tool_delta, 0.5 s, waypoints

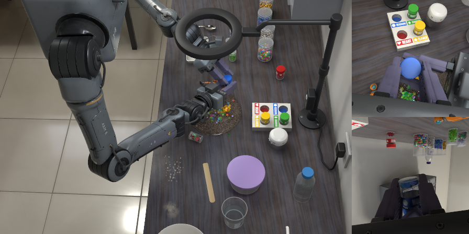R 79 1378 1115, 66 23 72, -75 17 63, 28. L 68 1345 1117, 61 71 -35, -49 0 -87, 31. Base. Camera 1498, -6 81 58, 100 8 0

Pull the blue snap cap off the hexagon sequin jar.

R502500501500500499472 L511501484500500500469 B500500500
